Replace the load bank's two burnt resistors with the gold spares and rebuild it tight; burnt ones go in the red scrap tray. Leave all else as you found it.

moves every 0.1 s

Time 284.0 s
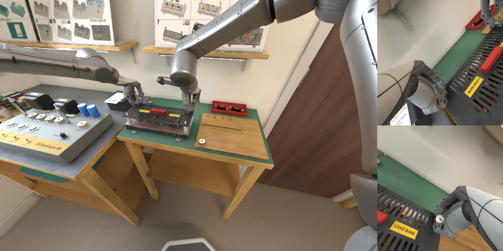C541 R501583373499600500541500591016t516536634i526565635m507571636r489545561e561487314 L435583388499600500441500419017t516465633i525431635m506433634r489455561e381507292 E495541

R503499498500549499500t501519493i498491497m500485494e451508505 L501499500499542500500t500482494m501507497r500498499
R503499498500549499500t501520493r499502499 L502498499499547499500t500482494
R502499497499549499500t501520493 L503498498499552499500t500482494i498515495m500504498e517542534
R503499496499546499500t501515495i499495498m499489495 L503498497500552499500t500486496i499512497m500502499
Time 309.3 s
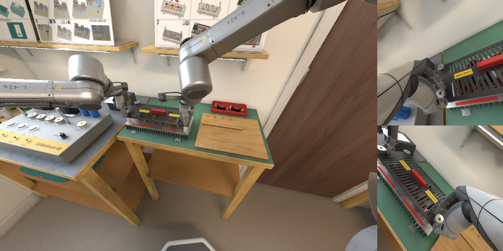C541 R497582350499600499489501599017t516535634i526568636m506569635r489544563e567481308 L430583367499600499512500401018t516466634i526433635m506432635r489455563e364523281 E495541

R500499499500559499500t501514495r500501498e438498500 L500499499501552499500t501485495r500499498
R500499499500559499500t501515495 L500499500501547499500t501485495i498510497m500508497
R500499498500559499500t501515495r500501499 L500499500500544499500t501485495r500498499
R500500498500558499500t501515496r500501499e459518509 L500499500499543499500t501484495
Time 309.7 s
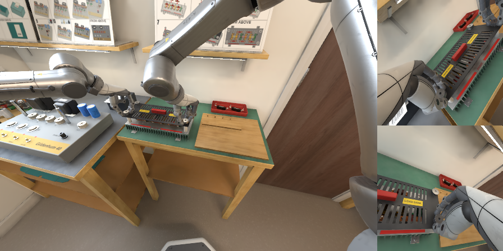C541 R497582351499600500573501568017t516535634i526568636m507569635r489546561e545482309 L430583367499600501437500422017t516466634i525433635m506432635r489454560e362523277 E495541

R501500499500558500500t500514496 L500499500499545499500t501484495m500506498
R500499499500554500500t500511497i499493498m499494498 L501498500499545499500t500488497i499507498m500505499
R500499498499535500500t500504499i500498499m500498499 L501498500499530499500t500496499i500503499m500502499
R500498498499511500500t500500499i500501500m500501500r500499501 L501497499500510499500t500501500i499500500m500500499
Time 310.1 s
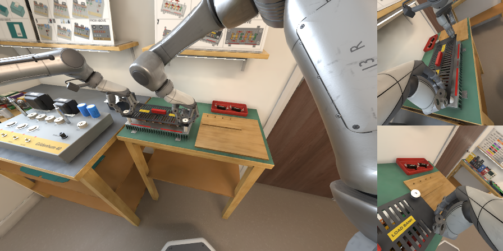C541 R497582351500600501600500507018t516534634i526568636m507569635r489546560e536489313 L430582367500600501406500466018t516467634i526433635m506432635r489453560e365528284 E495541

R501497497500479500500t500499500e503492495 L501496498500483500500i500499500m500499500e497491492
R501497497500455500500t500499500i499501500 L501496498499462501500i500499500m500499500e494482482
R502497497500443500500t500499500m500501500 L501497497500455500500t500501500i500499500m500499500e494482481
R501498499500441501500t500497500i500502500m500503500 L502498498500455500500t500503500i499498500m500497500
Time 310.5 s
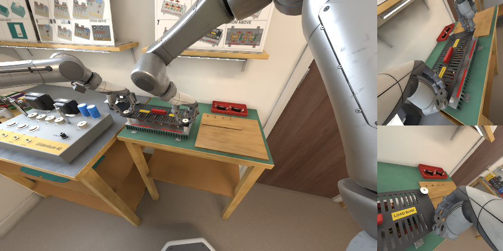C541 R497582350500600500587500550022t516533634i526572636m507571636r489545561e541484310 L429582367499600500425500434022t516468634i526430636m506430635r489453560e363523278 E495541

R501498500500440501500e541487493 L502499499500456500500m500497500
R501499500500440500500i500502500 L503500499501454500500i499498499
R502499498501440500500i500502499r500500502 L503500499501450500500r500501501
R502499498501440501500t500499500i500501499r500499506e561507504 L503499499501445500500i501499500r500502505
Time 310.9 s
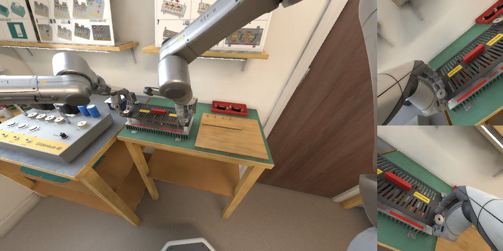C541 R497582351500600499522501598027t515530634i526574636m507574636r489545561e560480308 L430582366500600500481500402027t515471634i525427635m506427635r489453560e363521278 E495541

R502500499500441501500i499500500r500498507 L503500500500442500500t500501500r500503507
R502500499500443501500t500500501i499498500m500497500r500499508 L502500500500441501500t500499500m501502500r500502509e532494541
R502501500500448501500t500503501i500495500m500494500 L501501501500441502500t501496500i500504500m501505500
R502500500501455501500i500494500m500494500 L501501500500445502500i500506500e541491541
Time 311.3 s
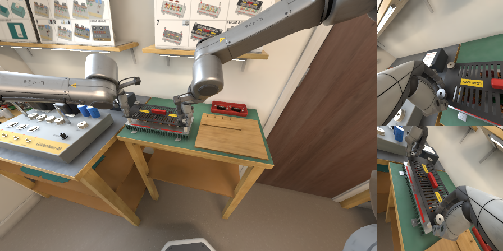C541 R497582350501600499454502589026t515530634i525573636m507572636r489543570e584489311 L430582367501600500550499413026t515470634i526427636m507428635r489456569e373519291 E495541

R501499500501472502500t501505500i500495500m500500499 L501500499500464502500t501497500i500506500m500505500
Rt501505500i500499500m500501499 Lt500502500i500506500m500500499
Rt500505499i500497499m500496499 L499499497499497501500i500504500m500500499
Rt501511496i499494498m500492498r500500497 Lt500494499i499503499m499505498
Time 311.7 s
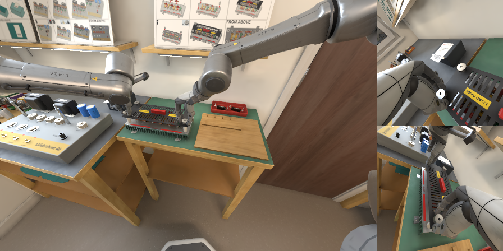C542 R497583350500600499428501569021t516533635i526570636m507571635r489544571e591495313 L430582367500600501581501441021t515469634i526433636m507430636r489456571e380517297 E495541

Rt502517494i499491497m499489497 Lt501487497i498506497m499508498r500500497
Rt501517494r500500497 Lt501483495i498509496m499510497
R501499498500502500500t501517495r500500497 L501499498500503500500t501489497i499507498m500507498r500500497
R500500498500516500500t501517495r500500497 L501499498500523500500t500490497r500500497
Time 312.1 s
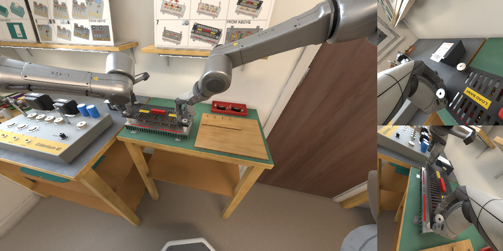C542 R497583350500600499428500569017t516534634i526567635m506568636r489544568e591495313 L430583367500600500581500441017t516466634i526433635m506432635r489456568e380517297 E495541

R500499498500533499500t501517495r500500497e460467490 L500499498500544500500t500488497i498508498m500507497r500500497
R499499498500546499500t501516495r500501497 L499500497500556499500t500486496m500509496r500500497
R499499498500553499500t501516495m500490496r500501497 L499500497500559499500t501485496i498509497r500499497e466508460
R500499499501557499500t501516495r500501497 L500500498500558499500t500486496r500499497
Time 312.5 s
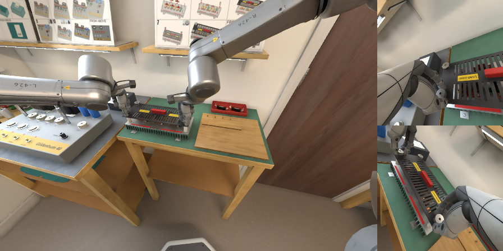C541 R497583350499600498478501598017t516534634i526567635m506569636r489545563e573483309 L430583367499600499522500402017t516466634i526433636m506432635r489456564e367520284 E495541

R500499499501559499500t501516495r500501497e432488497 L500499498500556499500t500486496m500508497r500499497
R500499499501559499500t501516495i498492498 L500499499500552499500t500486495r500499498
R500499499500559499500t501516495r500501499 L500499499501548499500t500486495
R501499499500559499500t501516495e451513506 L500499500500544499500t500486495r500499499
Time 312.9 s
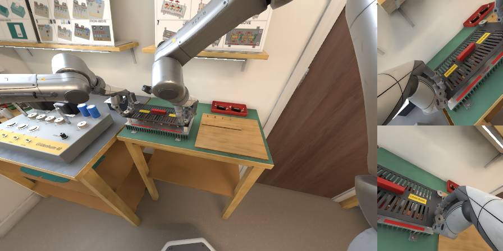C541 R497583351499600500558501582017t516534634i526568635m506568636r489546561e550481309 L430583367499600500450499414017t516466633i526433635m506432635r489454561e362521276 E495541

R500499498500559499500t501516495 L499499500500542499500t500486496
R500499498500558500500t500516495 L500499500500544499500t500485496
R500500499499553500500t500512496i499494498m500493497e477523513 L501499500500544499500t500489497i499507498m500506498
R500499498499535500500t500504499i500498499m500497499 L501498499499531499500t500496499i500502499m500502499
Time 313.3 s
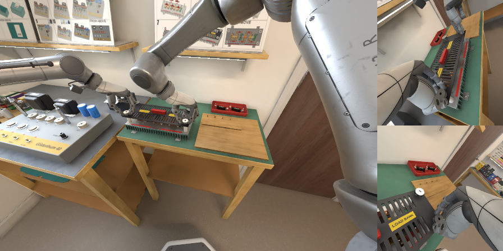C541 R496583351500600501599500514017t516534634i526568635m506568636r489546560e536488312 L430583367500600501409500458017t516467634i526433635m506433635r489454560e364525282 E495541

R500498498500510500500t500499500i499500500m500501500 L501497499499510499500t500500499i500499500m500499500
R501497497500479500500i499500500 L501497499499483500500t500501500
R502497497500455500500t500499500 L501497498500463501500i499499500m500499500
R502497498500443501500t500499500i500500499m500501500e525480489 L501497497500456501500t500501500m500499500
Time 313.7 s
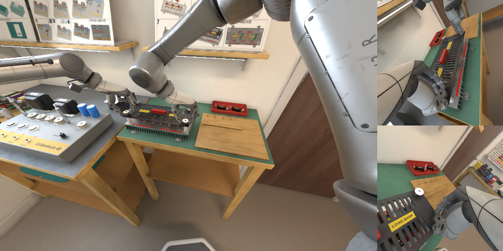C542 R497582350500600500595500531021t516533634i526571636m506570636r489546560e538486310 L430582367499600500416499446022t515468634i526431636m506430635r489454560e364523279 E495541

R501498499500440501500t499497500i500502500m500503500 L502497498501456500500t500502500i499498500m500497500
R501498499500440500500t499496500i500503500m500504500 L502499499501457500500
R501499499500440500500i500503500 L502500499501455500500t500501500i500498500
R501499499500440500500i500501500m500501500r500499501e555499500 L502500499500451500500r500500501e508497512
